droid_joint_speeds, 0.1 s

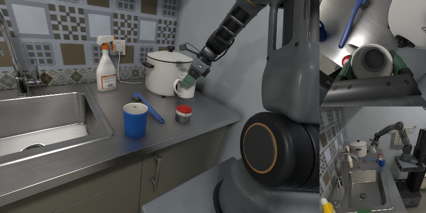R joints 32 21 103 35 54 83, 502 -174 957, 34 33 -88, 70 -72 0, 78. Torso joints 438. Camera 20 289 1155, 73 -51 -46, -53 -84 10

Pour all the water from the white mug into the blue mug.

[-0.33, -0.31, 0.12, -0.45, 0.29, 0.15, 0.28, 0.000]
